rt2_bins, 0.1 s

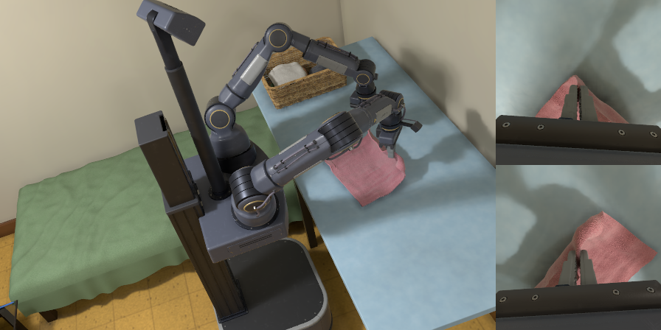R 563 -107 900, 0 0 -100, -67 -74 0, 5. L 564 79 899, 0 0 -100, 66 -75 0, 3. Base. Camera 13 -1311 2201, 4 73 -68, 94 -26 -22

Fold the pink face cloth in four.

0 131 128 125 128 128 126 244 131 128 125 128 128 128 246 128 128 128
